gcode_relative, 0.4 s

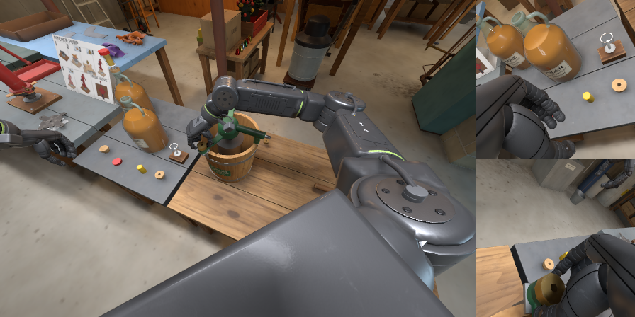R 471 -66 270, -1 0 -100, 25 97 0, 22, tips 12 14 105, 13 60 105, 5 38 58, -9 35 52, -18 34 47. L 561 299 313, -22 8 -97, -88 42 23, 23, tips 13 -21 105, 18 -56 106, 4 -57 106, -11 -57 103, -23 -59 92. Base. Camera 118 -30 691, 50 -25 -83, -44 -90 0

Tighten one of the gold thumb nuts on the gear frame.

T1 G91 G1 X0.0 Y0.0 Z0.0 A0.0 B0.0 C0.0 S10.3
T1 M100 (thumb) -11.1 9.3 -0.3
T1 M100 (index) 11.4 -9.2 -0.3
